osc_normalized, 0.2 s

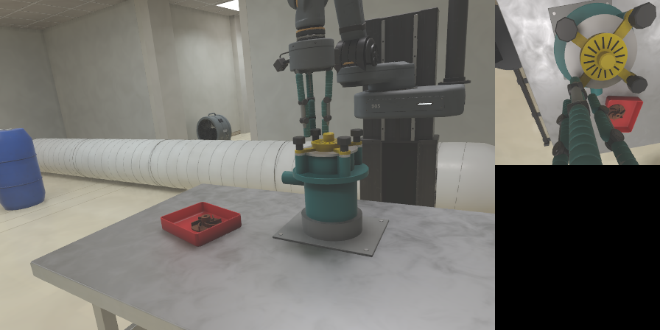R 472 -97 989, 0 0 -100, 83 55 0, 33. Camera 1204 192 1104, -81 -54 -23, -54 84 -9

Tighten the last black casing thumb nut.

[-0.002, -0.001, 0.000, 0.000, 0.000, -0.091, 0.75]
